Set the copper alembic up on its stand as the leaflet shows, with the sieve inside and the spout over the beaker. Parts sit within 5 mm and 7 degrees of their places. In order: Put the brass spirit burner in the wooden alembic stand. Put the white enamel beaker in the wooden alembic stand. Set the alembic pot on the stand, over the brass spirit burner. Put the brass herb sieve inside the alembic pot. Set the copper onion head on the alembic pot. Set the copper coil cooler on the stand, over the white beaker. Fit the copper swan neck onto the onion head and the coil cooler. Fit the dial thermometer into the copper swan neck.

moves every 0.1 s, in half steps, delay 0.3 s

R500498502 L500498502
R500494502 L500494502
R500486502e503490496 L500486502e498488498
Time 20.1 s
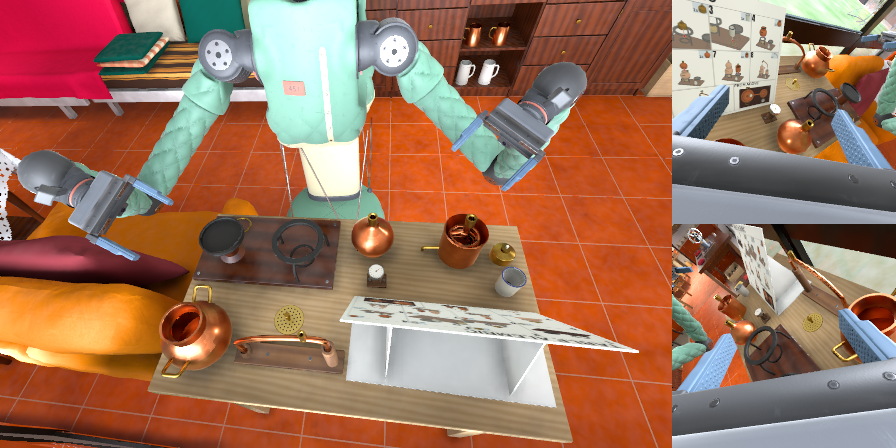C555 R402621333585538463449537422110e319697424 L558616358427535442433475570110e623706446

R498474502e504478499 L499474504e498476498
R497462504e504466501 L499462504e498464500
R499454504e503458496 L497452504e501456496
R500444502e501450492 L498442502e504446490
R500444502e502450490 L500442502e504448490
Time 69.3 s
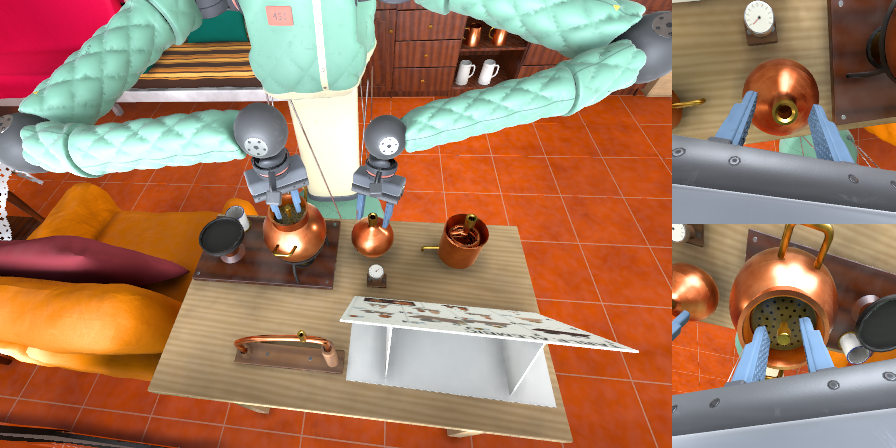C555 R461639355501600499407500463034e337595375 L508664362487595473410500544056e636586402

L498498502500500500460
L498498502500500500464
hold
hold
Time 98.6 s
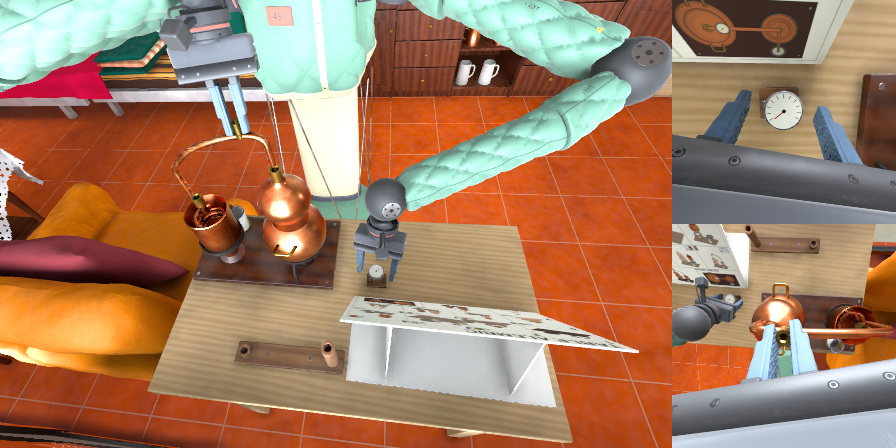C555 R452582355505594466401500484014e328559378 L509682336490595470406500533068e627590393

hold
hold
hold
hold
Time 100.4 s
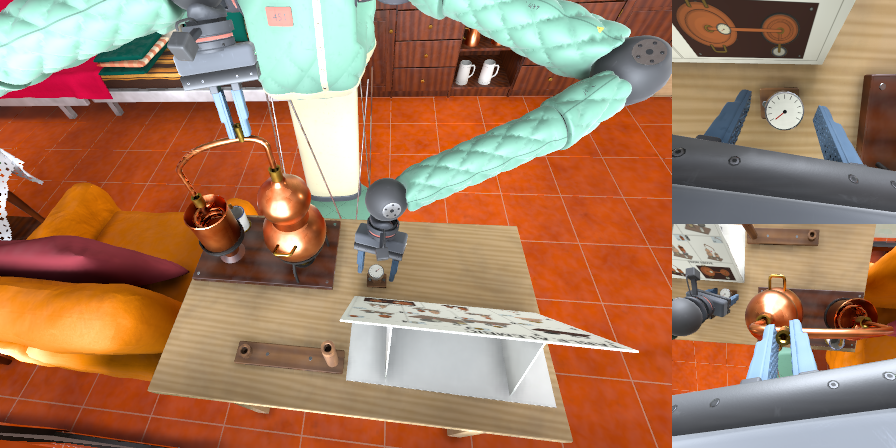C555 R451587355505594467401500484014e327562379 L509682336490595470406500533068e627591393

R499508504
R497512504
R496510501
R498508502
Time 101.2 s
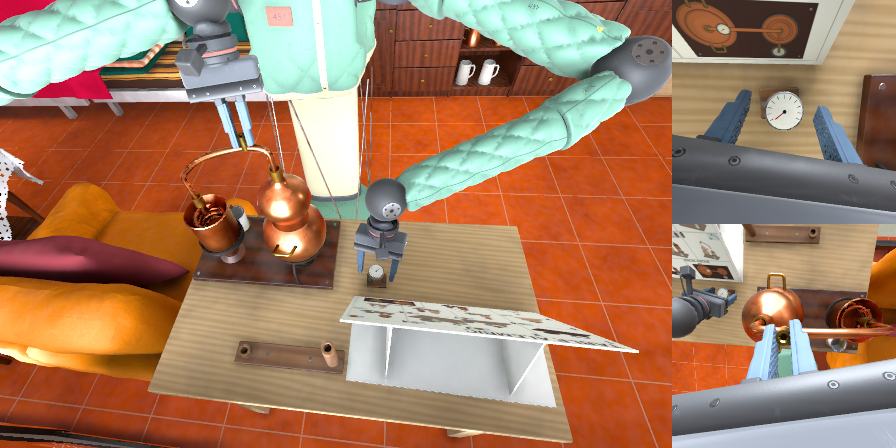C555 R451592355505594467401500484014e326565379 L509682336490595470406500533068e627591393

R498502502
hold
hold
R498498502
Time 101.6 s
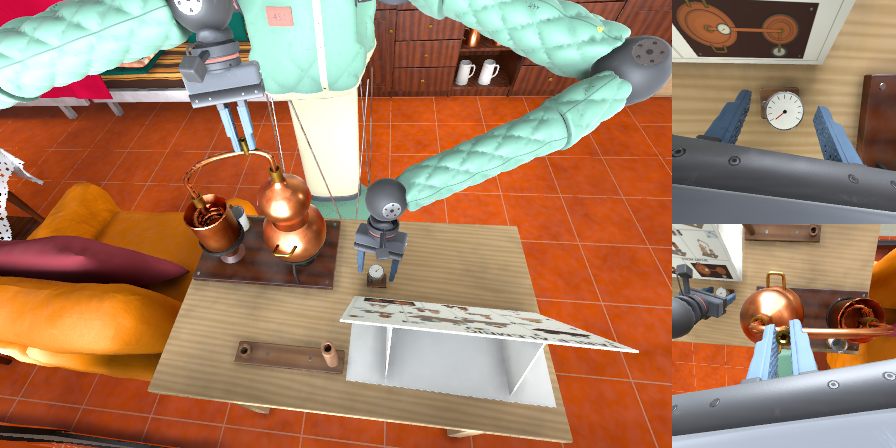C555 R451594355505594467401500484014e326566379 L509682336490595470406500533068e627590393

hold
hold
hold
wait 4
R497498504500500500528 L498498502500500500460
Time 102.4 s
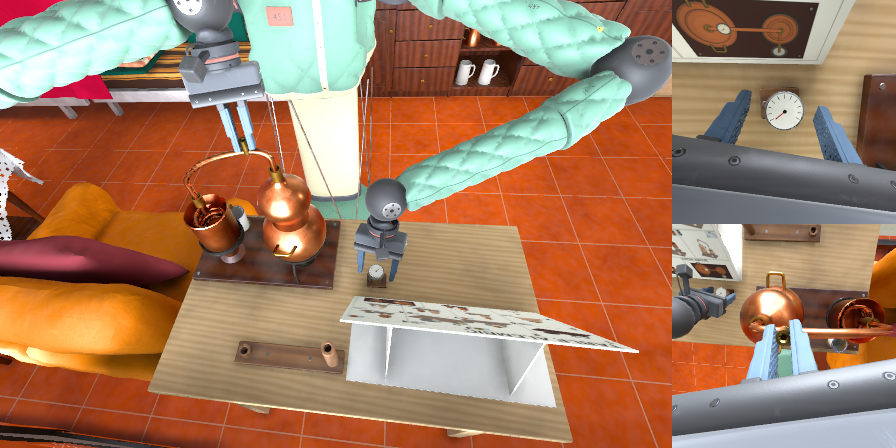C555 R451594355505594467401500484014e326566379 L509682336490595470406500533068e627591393

hold
hold
hold
hold
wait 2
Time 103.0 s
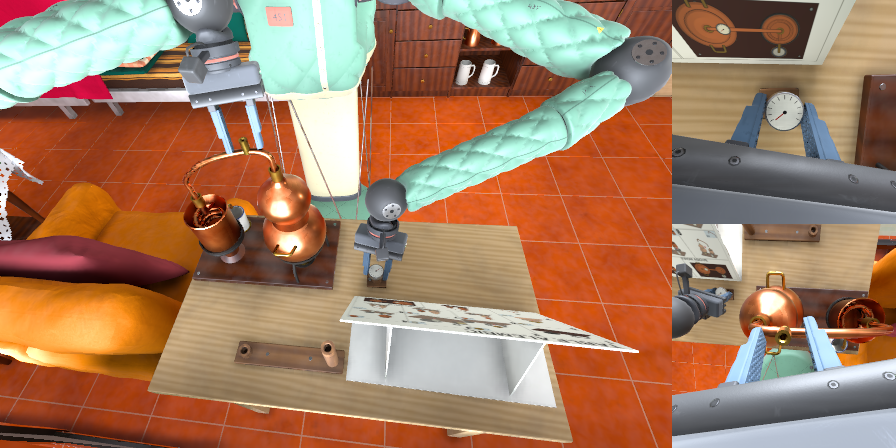C555 R451594355505594467401500484042e326566379 L509682336490595470406500533036e627591393

hold
R500486502 L500486502
R500470502 L500472502
R498442502500502500500 L500460502
R488426496500504500500 L498454502
R460440473500506500500 L498442502
R427472450500510500500 L495428503e505470497
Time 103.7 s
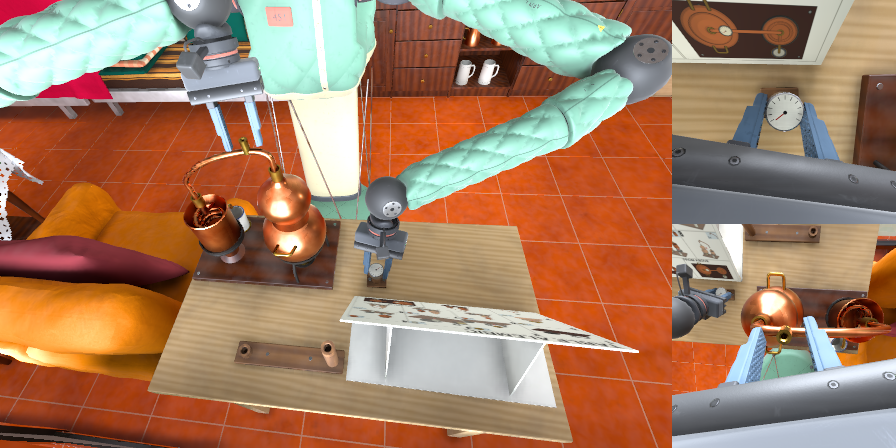C555 R451590355505594467401500484042e326563379 L509679336490595470406500533036e628589394

R407496436500510498500 L487410506500500500500e499460492
R404504432500510498500 L474394508e492456485
R406506432500510500500 L461388514500500502500e483454477
R410508433498510502500 L455394517e478462472
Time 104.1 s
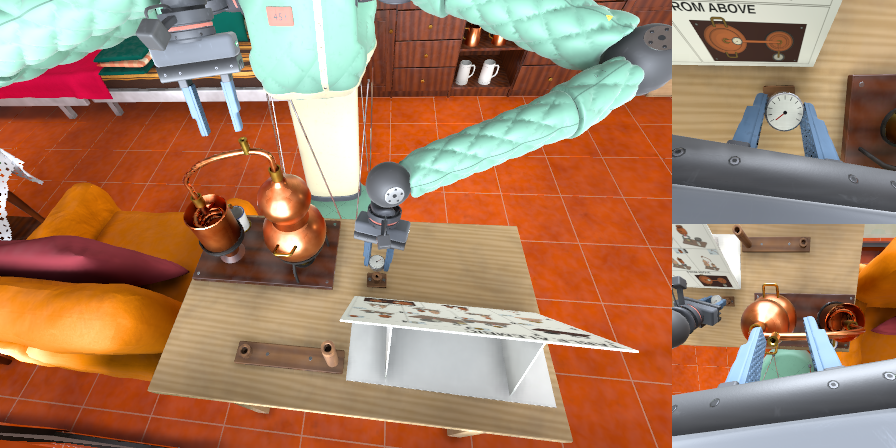C555 R442581348503594467401500489042e318561386 L509667336490595470406500533036e629583394

R412506433498508502500 L448396518e471462465
R411506435498508500500 L446396520500500502500e464462462
R415506439500508500500 L444396521
R426504447500508500500 L444396521e462452461
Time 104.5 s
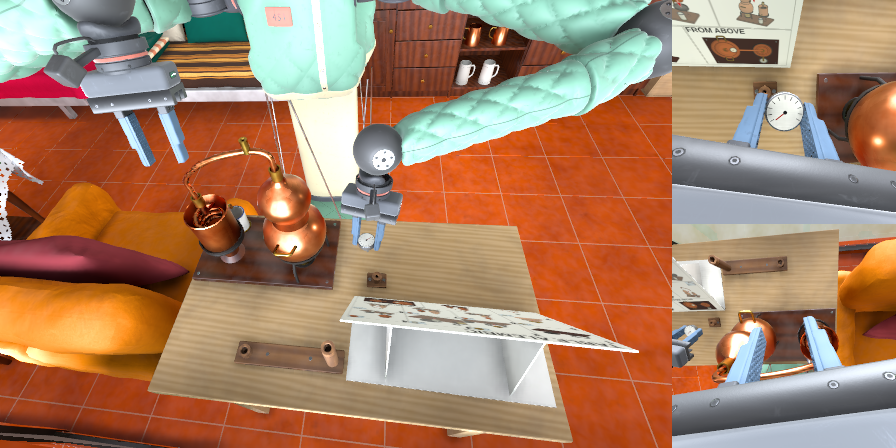C555 R423582333501594467400500496042e308564396 L501645339489595470406499533036e626573389

R448502461498506500500 L446398522500502502500e456452462
R467500476498504500500 L446396520e457448465
R486498490 L446396522498500502500
L446396522
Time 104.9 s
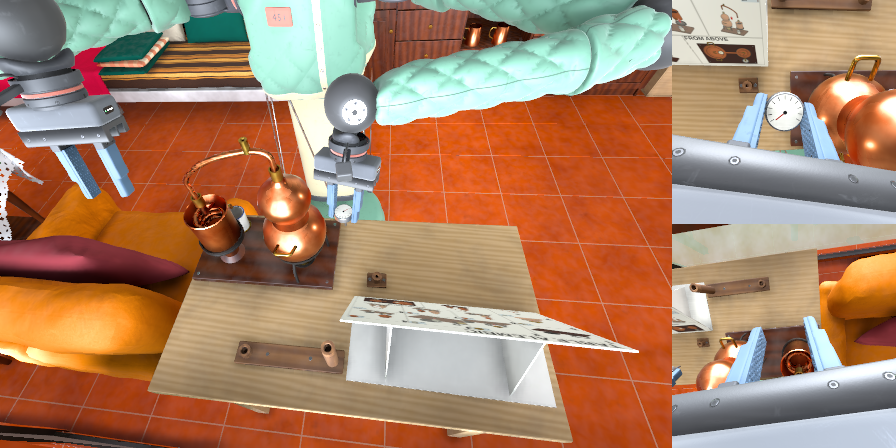C555 R406584321500594467400500501042e302566402 L489624342488594470406499533036e619563382

R504494503 L444396521500500502500
L442398523499500504500e446446469
L438400522
L435402524
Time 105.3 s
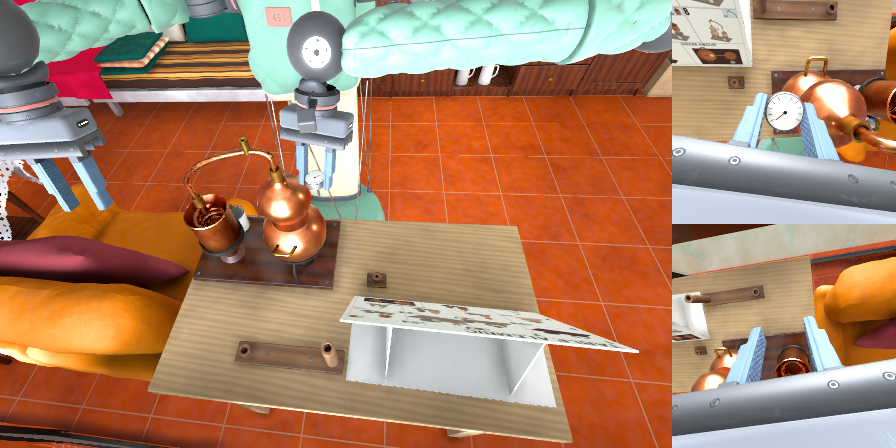C555 R403584318500594467400501502042e301566403 L476600347487594469406498534036e609552375

L429408527
L429422527
L433450526500502502500e432468473
L444480523e441482476
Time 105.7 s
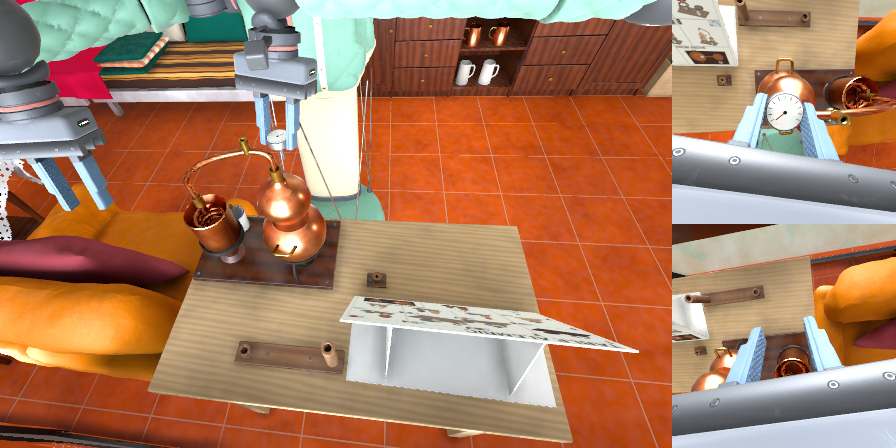C555 R403585319500594467400501502042e301566403 L462581351486594468406497533036e595539369

L467510515498500502500
L491520507
L504516503500500502500
hold
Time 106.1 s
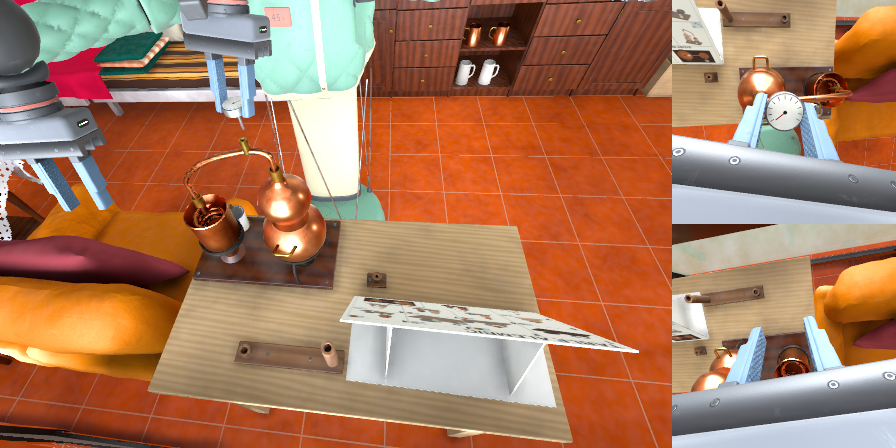C555 R403585319500594467400501502042e302566403 L450576355485594468406497534036e584533365

hold
hold
hold
L502498502
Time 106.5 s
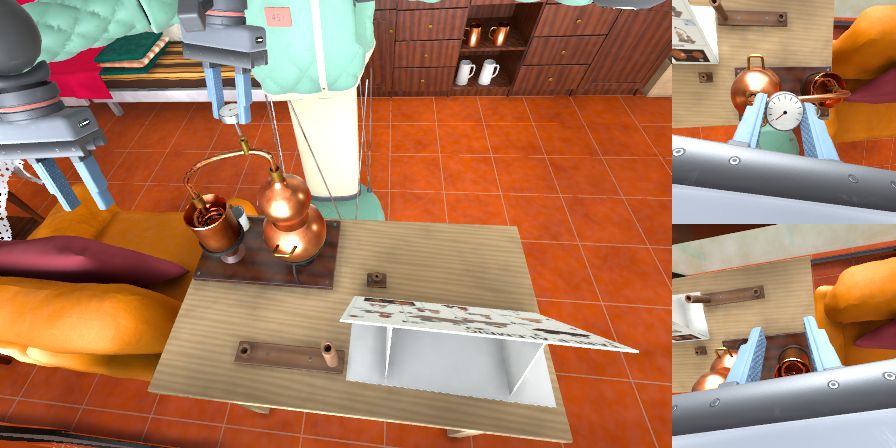C555 R403585319500594467400500502042e302566403 L451578355484593468406496534036e584535364

R506496501
R508496501 L506498501
L506498503
hold
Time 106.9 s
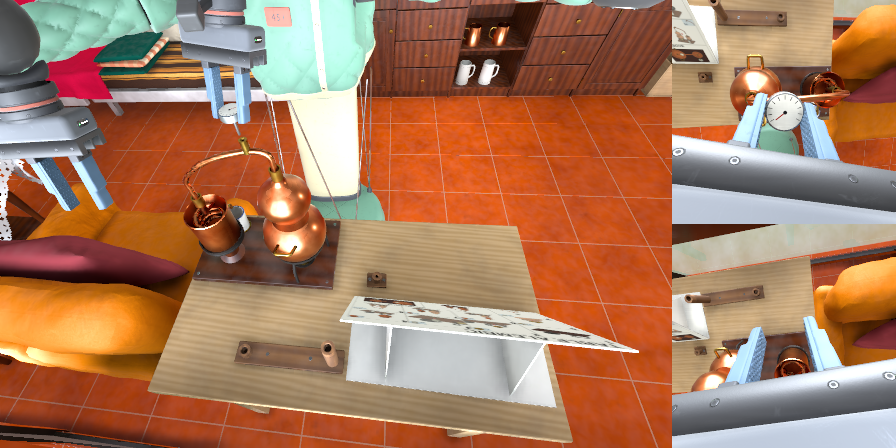C555 R403585319500594467400501502042e302566403 L450578355484593468406496534036e584535364

hold
hold
L502500502
L504504503
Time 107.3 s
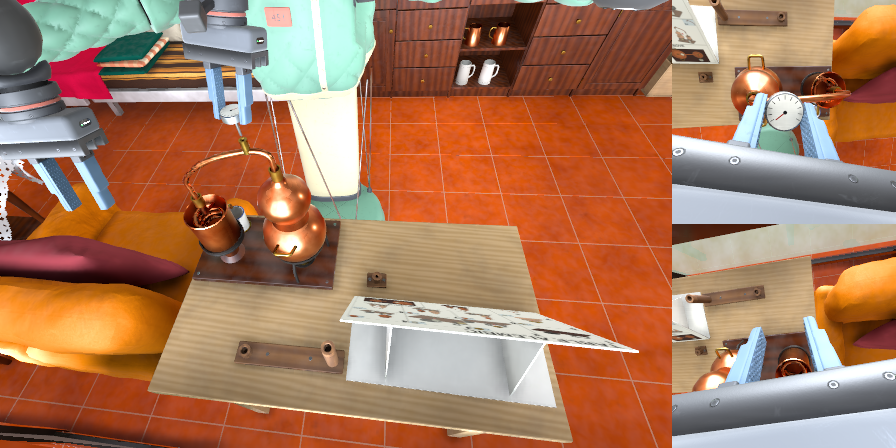C555 R404584318500594467400501502042e302566403 L451578355484593468406496534036e584535364

L504508503500500502500
L504510503
L502510502
L502510502
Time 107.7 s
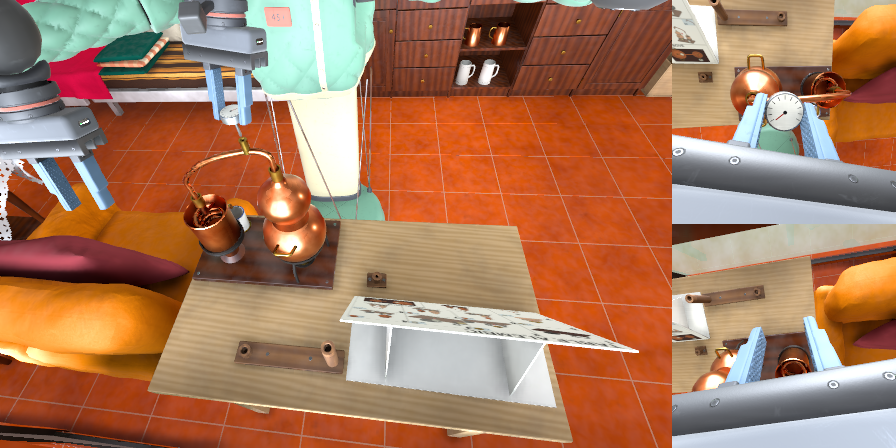C555 R403585318500594467400501502042e302566403 L451580355484593468406496534036e585536364

L502508502
L504508503
L504508503
L504510503
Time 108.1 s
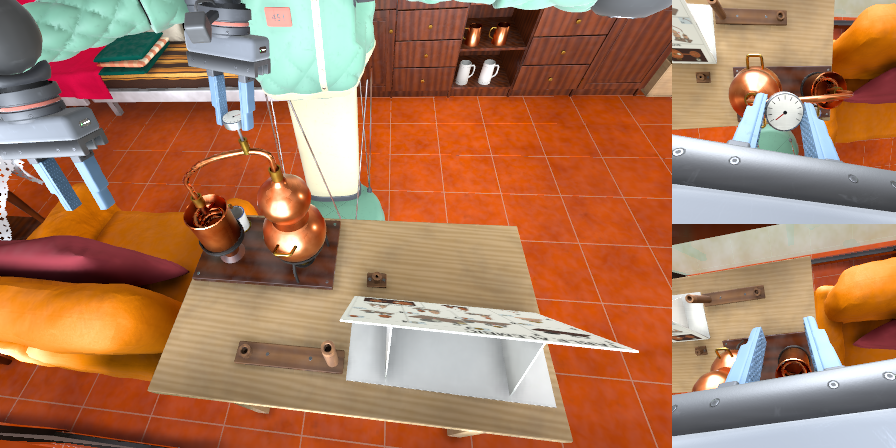C555 R403584318500594467400501502042e302566403 L451582355484593468406495534036e585538364

L502510502
L502510502
L502506502
hold
